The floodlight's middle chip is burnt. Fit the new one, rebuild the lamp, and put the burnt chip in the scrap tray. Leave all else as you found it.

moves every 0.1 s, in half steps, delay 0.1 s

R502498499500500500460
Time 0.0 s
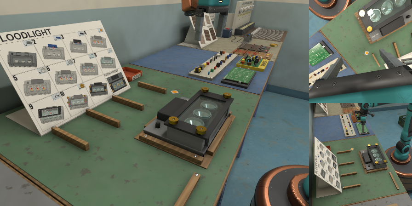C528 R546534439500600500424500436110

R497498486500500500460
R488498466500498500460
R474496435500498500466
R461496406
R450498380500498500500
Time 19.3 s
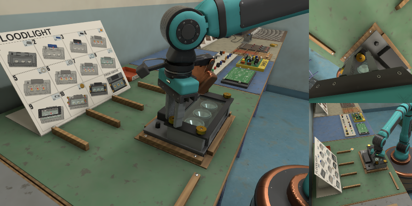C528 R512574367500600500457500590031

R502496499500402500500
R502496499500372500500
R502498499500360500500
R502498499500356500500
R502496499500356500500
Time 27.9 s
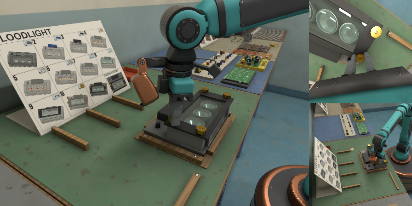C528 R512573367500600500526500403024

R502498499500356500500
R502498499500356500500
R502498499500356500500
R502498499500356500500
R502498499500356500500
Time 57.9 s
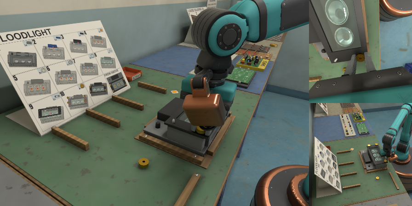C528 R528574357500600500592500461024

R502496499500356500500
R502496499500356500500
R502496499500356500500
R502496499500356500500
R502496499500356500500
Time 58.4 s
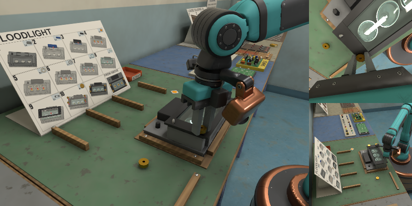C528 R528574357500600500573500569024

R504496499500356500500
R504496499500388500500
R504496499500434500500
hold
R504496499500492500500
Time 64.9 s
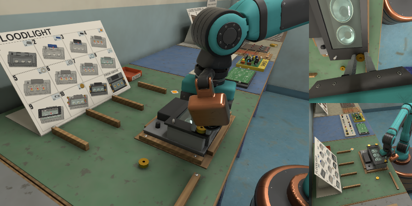C528 R528573357500600500598500481024

R502498499500356500500
R502498499500356500500
R502498499500356500500
R502498499500356500500
R502498499500356500500
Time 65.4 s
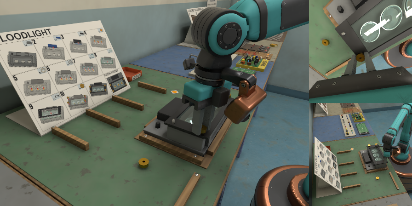C528 R528573357500600500573500568024

R502498499500356500500
R502498499500388500500
R502498499500434500500
R502498499500472500500
hold
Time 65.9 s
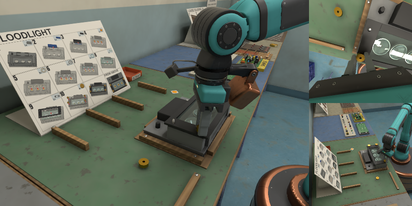C528 R528573357500600500502500600024

hold
hold
R502498499500506500510
R502498499500518500508
R502498499498556501500
R504496501498596501500
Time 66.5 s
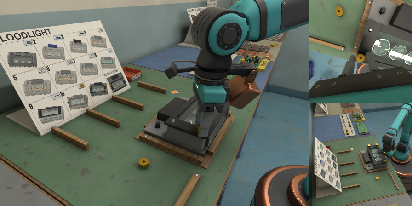C528 R528573357500600500506500600032

R504496501500626500500
R504496501500638500500
R502498499500642500500
R502498499500644500500
R502498499500644500500
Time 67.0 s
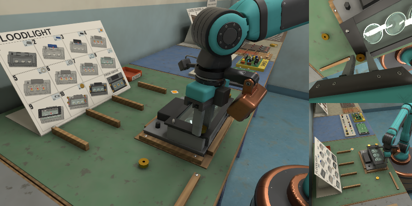C528 R528573357500600500576500565032

R502498499500642500500
R502496499500642500500
R503496501501642502500
R504496501501644502500
R504498501501644502500
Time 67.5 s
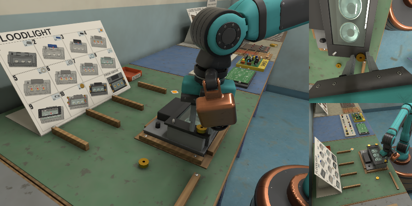C528 R528573357500600500591500458032

R504498499498642501500
R502498499498642501500
R502498499500642500500
R502498499500644500500
R502498499500644500500
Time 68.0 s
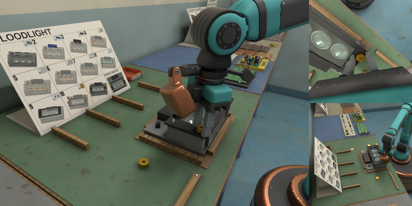C528 R528573357500600500510500401032

R502496499500642500500
R502496499502642499500
R502496499502634499500
R502498499502598499500
hold
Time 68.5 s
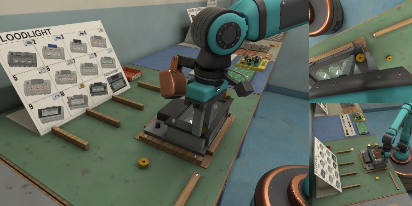C528 R528573357500600500422500438032

hold
hold
hold
hold
R504498501501494502468
R504498501501482502500
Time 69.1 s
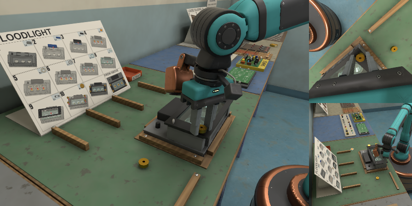C528 R528573357500600500413500450032

R502496499500444500500
R502496499500406500500
R502496499500376500500
R502496499500364500500
R504496499498360501500
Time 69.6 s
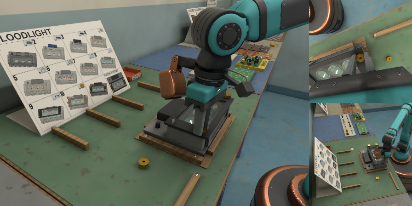C528 R528573357500600500452500412023

R504496499498360501500
R504496499500360500500
R504496501500360500500
R503496501500360500500
R503496501500360500500
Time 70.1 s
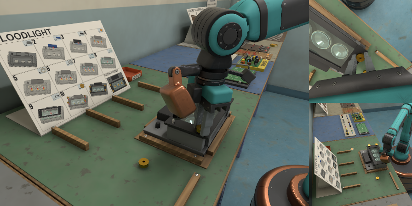C528 R528573357500600500549500413023

R503496501500360500500
R502496499500360500500
R502496499500360500500
R502496499500360500500
R502496499500358500500
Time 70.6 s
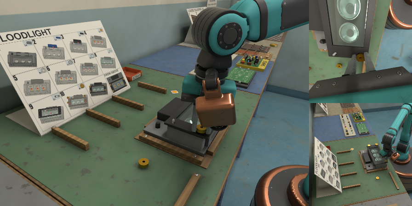C528 R528573357500600500599500485023

R503496501500358500500
R504494501500360500500
R504494501500360500500
R502494499502370499500
R502496499502408499500
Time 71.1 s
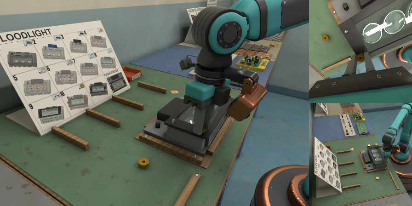C528 R528573357500600499564501576023

R502496499
hold
hold
hold
R502496499
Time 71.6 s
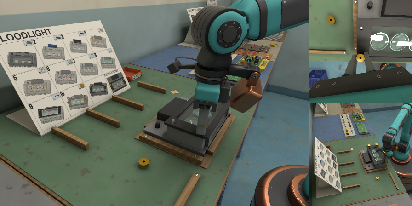C528 R528573357500600500529500596023

R502484499
R502472499500508500500
R495464493500544500500
R486462484500586500500
R468468469500618500500
R450476456501630502500
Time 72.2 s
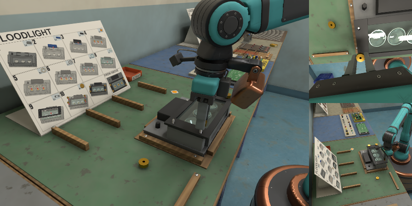C528 R527568356500600500548500587023

R433488445501632502500
R426504437499632503500
R429530439498632501500
R440556445498634501500
R456576461498636501500
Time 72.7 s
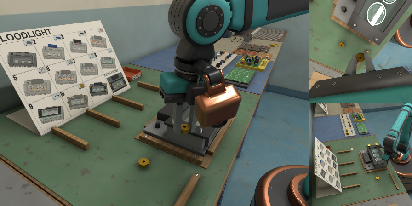C528 R514567345500600500599500512023

R471584474501636502500
R486582486501636502500
R495576493501632502500
R499564498501598502500
R502554499
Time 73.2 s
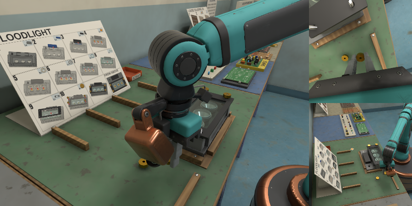C528 R507584339500600500565500424023

R502542499
R502532499
R503518501
hold
R502500499
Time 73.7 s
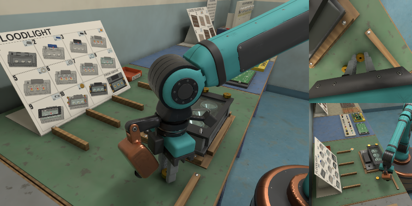C528 R507593339500600500546500411023

hold
hold
R502498499498500501517
hold
hold
hold
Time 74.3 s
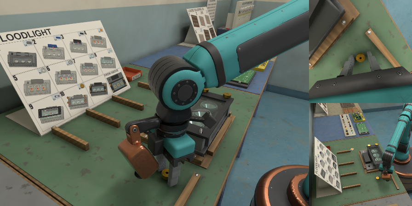C528 R507593339500600500546500411040

R502490499
R503480501
R504466501
R504448501
R505426502500522500500
R510398511500564500500
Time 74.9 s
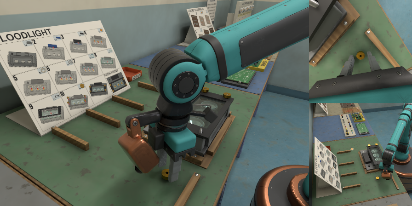C528 R507589339500600499546500411040

R525380529500604500500
R548376555500628500500
R568392582500638500500
R587422605502640499500
R597452620502642499500
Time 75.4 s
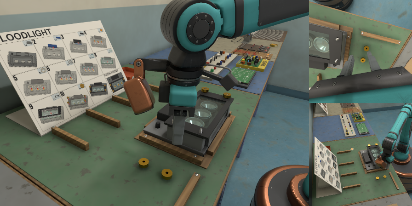C528 R513567347500600499480499402040

R604476628501640497500
R605490630500640500500
R607496631500640500500
R607498629502642499500
R606500627501642497500
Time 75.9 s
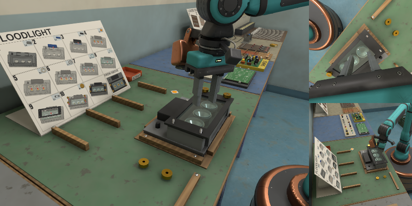C528 R533561373499600499406499466040

R600502623501640497500
R592504613502640499500
R580504598502640499500
R566508582502640499500
R553510564501626497500
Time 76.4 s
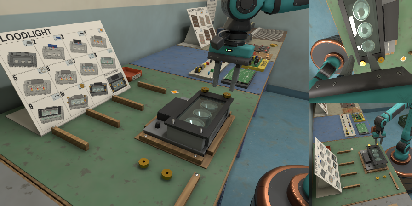C528 R554561400499600499429500570040

R538514546501598497500
R525512527501564497500
R514508514
hold
R503500501
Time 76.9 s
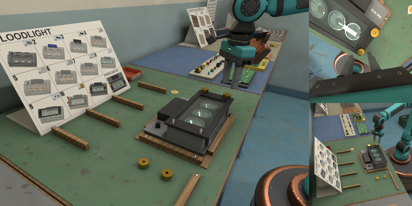C528 R560564408500600500477500597040

hold
hold
hold
R502512499
R501526497
R501540497
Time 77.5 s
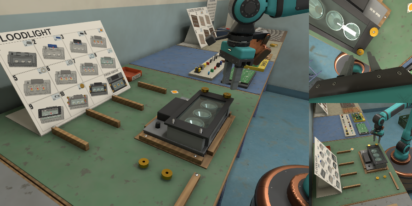C528 R560565408500600500478500597040

R501544497
R502540499
R502530499
R502518499
hold
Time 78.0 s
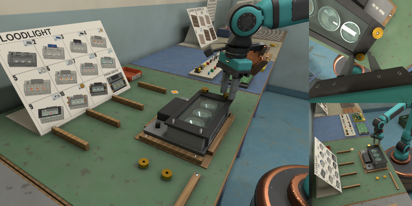C528 R560573408500600500478500597040

hold
hold
hold
R502498499500494500460
R502498499500482500500
R502498499500444500500
